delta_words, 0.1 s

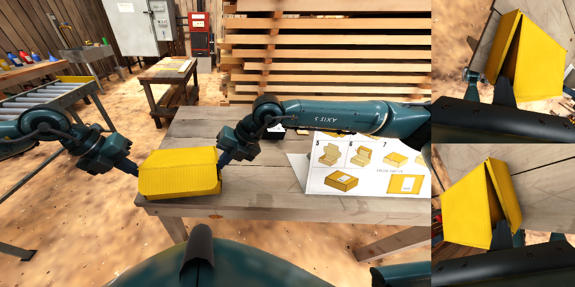R 15 340 291, -47 88 2, 88 47 -2, 0. L -224 334 257, 44 89 12, 86 -46 22, 0. Base. Camera 448, 0 66 75, 100 0 0

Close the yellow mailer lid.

R right 21 up 6 near 8 ccw 1 open 1 L left 22 up 6 away 6 cw 2 tipright 1 open 1 B500500500
